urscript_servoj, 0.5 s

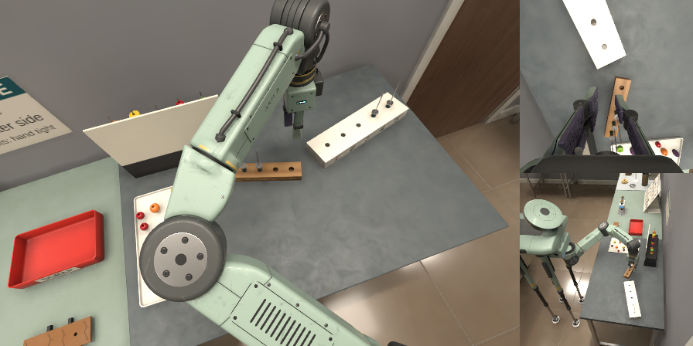R joints -46 109 75 93 -110 -103 50, 728 -37 1007, 1 0 -100, -98 21 -1, 28. Torso joints 618. Base. Camera 382 125 1486, 48 -8 -88, -34 -94 -10
servoj([-0.7945, 1.8971, 1.3120, 1.6219, -1.9141, -1.7945, 0.8746])
rq_move(195)
set_torso([0.618])
set_base([0.000, 0.000, 0.0000])

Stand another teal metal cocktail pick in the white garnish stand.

servoj([-0.9818, 1.8592, 1.2524, 1.6249, -1.8903, -1.8619, 1.1970])
set_base([0.000, 0.000, 0.0001])
